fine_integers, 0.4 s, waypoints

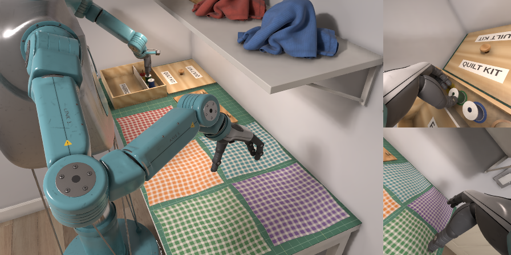R 383 -403 1030, 0 0 -100, 100 0 0, 96, tips 15 -12 123, 21 106 124, 4 106 125. L 426 505 870, 1 2 -100, -38 -93 -2, 30, tips 15 -24 125, 21 -69 126, 4 -69 126. Base. Camera 53 -920 1587, 31 74 -59, 91 -41 -4
38301,-40286,103004,22205,22219,-2,9600,1502,-1199,12308,2122,10561,12426,404,10631,12534,42629,50504,86970,-30667,6003,-42,2995,1492,-2424,12462,2125,-6935,12554,424,-6902,12560,0,0,0

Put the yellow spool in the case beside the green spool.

38305,-40286,102998,22206,22219,-5,9600,1500,-1198,12309,2123,10560,12426,403,10630,12534,42623,50502,87873,-30667,6008,-28,3231,1491,-2224,12462,2125,-7135,12554,424,-7101,12560,1,3,0
